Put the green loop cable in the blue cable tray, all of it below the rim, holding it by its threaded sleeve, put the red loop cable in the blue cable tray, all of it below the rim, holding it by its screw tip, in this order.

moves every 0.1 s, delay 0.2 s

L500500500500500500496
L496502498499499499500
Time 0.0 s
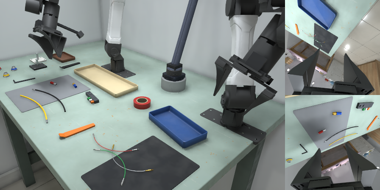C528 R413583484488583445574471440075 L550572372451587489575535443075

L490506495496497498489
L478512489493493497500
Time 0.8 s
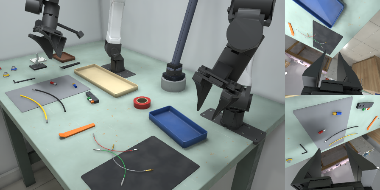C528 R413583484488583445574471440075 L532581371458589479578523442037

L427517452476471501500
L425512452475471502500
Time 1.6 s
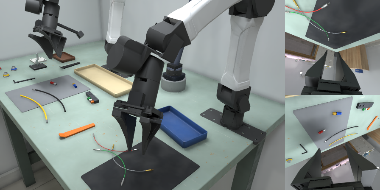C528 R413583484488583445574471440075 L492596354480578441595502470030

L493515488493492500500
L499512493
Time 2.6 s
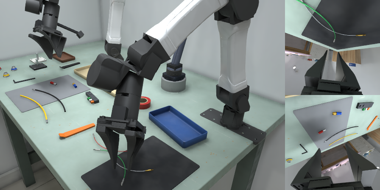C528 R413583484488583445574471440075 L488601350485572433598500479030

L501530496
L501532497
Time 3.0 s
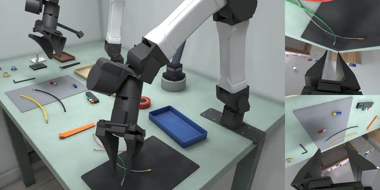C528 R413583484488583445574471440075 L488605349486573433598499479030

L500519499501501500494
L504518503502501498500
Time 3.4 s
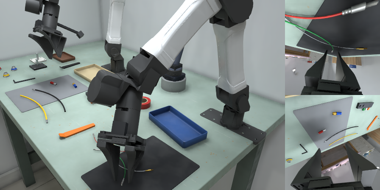C528 R413583484488583445574471440075 L488610349486573433598499478024

L514523508505500493476
L514523508
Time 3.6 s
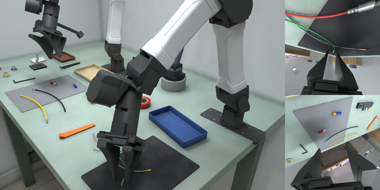C528 R413583484488583445574471440075 L488610349486573433598499478024

hold
hold
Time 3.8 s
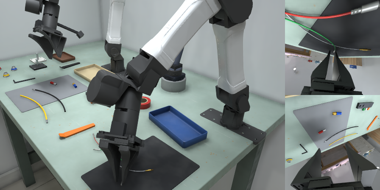C528 R413583484488583445574471440075 L488610349485573433598500478003

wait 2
L506503503502500497500
L497485499500500501500
L496473499500500502500
L496462499
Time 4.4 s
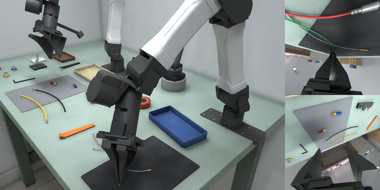C528 R413583484488583445574471440075 L487610349485573433598500478002

L495450500499500503500
L498443504
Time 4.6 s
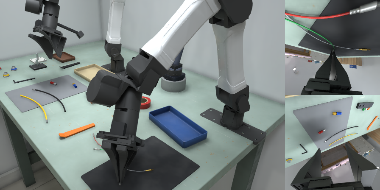C528 R413583484488583445574471440075 L488609349486574434598499478002

L512450511500499501500
L529462520501498498500
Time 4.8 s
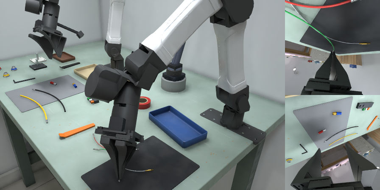C528 R413583484488583445574471440075 L486603348484573433598501478002

L544476530502497496500
L553486539502497495500
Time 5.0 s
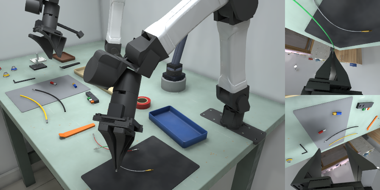C528 R413583484488583445574471440075 L487595349483572433598503478002

L562497546503496495500
L566503549503496495500
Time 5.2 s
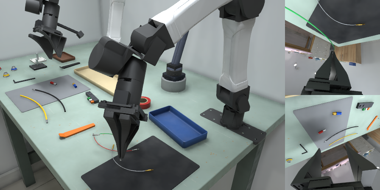C528 R413583484488583445574471440075 L491590352483572433598504479002

L566504548
L566504548502495497500
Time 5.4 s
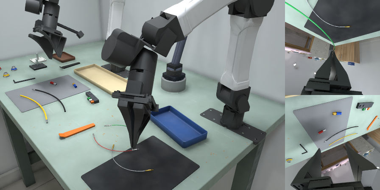C528 R413583484488583445574471440075 L499589359484573433598502479002

L564503547
L564503547501494497500
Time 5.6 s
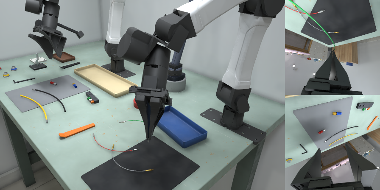C528 R413583484488583445574471440075 L508590366485574434598502479002

L562504544501494497500
L560505539
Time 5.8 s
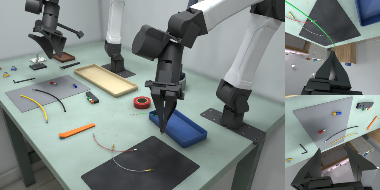C528 R413583484488583445574471440075 L516589373484574435598503480002

L553507531501493496500
L544509522
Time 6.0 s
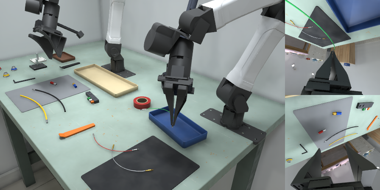C528 R413583484488583445574471440075 L523589380484574435598504480002

L529509513500493497500
L516508506499494500500
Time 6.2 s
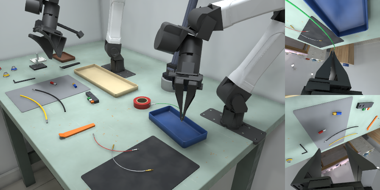C528 R413583484488583445574471440075 L529589385484575436598504480002

L507505501
hold
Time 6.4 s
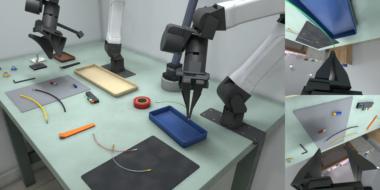C528 R413583484488583445574471440075 L533590387487576436598503483002

hold
hold
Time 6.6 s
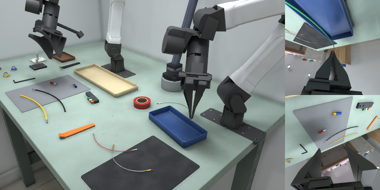C528 R413583484488583445574471440075 L533591387487576436599503484002

L503502499499499500500
hold
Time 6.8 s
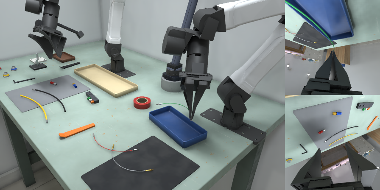C528 R413583484488583445574471440075 L533591387488575436599504485002

hold
L503506500499499500500
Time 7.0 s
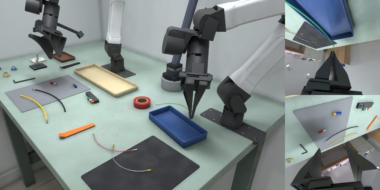C528 R413583484488583445574471440075 L533591387488575436599504485002

L503510500
L504518500499498500500
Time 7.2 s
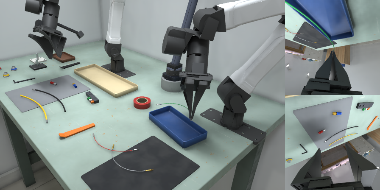C528 R413583484488583445574471440075 L533591387488575436599504485002

L504525501499497500500
L502529501498497500500
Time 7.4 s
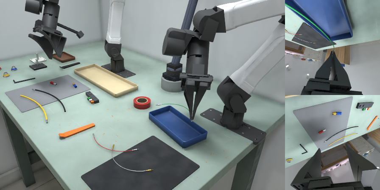C528 R413583484488583445574471440075 L534593387489576436599502486002

L499530502
L496527502
